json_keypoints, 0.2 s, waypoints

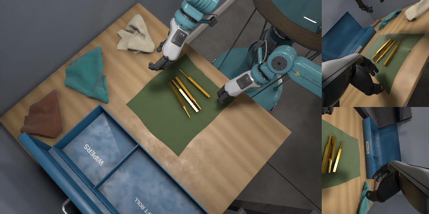R 543 -211 1025, 28 -46 -84, 87 49 3, 41, tips 15 20 124, 21 75 125, 4 78 125. L 430 20 907, -2 1 -100, -94 34 2, 37, tips 15 -21 124, 21 -73 125, 4 -73 125. Base. Camera 821 64 1773, -21 -20 -96, -70 72 1
{"right": {"points": [509.5, -156.5, 1125.7, 516.7, -226.4, 1023.8, 570.2, -196.1, 1025.3], "thumb": [15.3, 20.3, 124.1], "index": [21.0, 75.4, 125.3], "middle": [4.0, 78.2, 125.1]}, "left": {"points": [431.8, 19.5, 1027.0, 402.7, 29.7, 907.6, 456.4, 10.5, 906.5], "thumb": [15.1, -20.9, 123.9], "index": [21.2, -73.1, 125.1], "middle": [3.6, -72.8, 125.1]}, "base": [0.0, 0.0, 0.000]}

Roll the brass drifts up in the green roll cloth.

{"right": {"points": [498.4, -158.4, 1113.0, 494.4, -217.4, 1004.1, 550.3, -190.3, 1005.0], "thumb": [15.3, 18.3, 124.1], "index": [22.0, 75.4, 125.3], "middle": [4.0, 75.2, 125.1]}, "left": {"points": [432.2, 19.4, 1028.0, 403.0, 29.5, 908.7, 456.1, 10.8, 907.4], "thumb": [15.2, -20.6, 123.9], "index": [21.1, -73.2, 125.0], "middle": [3.7, -72.8, 125.1]}, "base": [-0.2, 0.0, 0.000]}
